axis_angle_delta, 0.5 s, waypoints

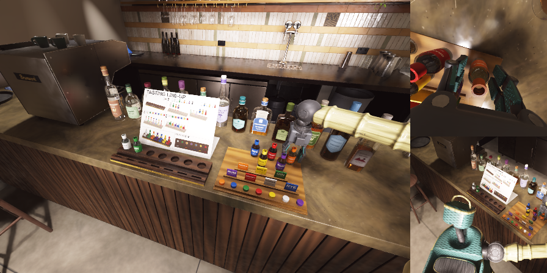R 614 -578 61, -1 0 -100, -57 -82 1, 56. Base. Head -16 36. Camera 135 -25 616, 78 -22 -59, -27 -96 0

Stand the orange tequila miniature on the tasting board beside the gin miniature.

position: 0.0 0.0 -0.1; rotation: 0.95 -0.21 -0.25 0.1; gripper: 2.4
base: 0.0 0.0 0.0
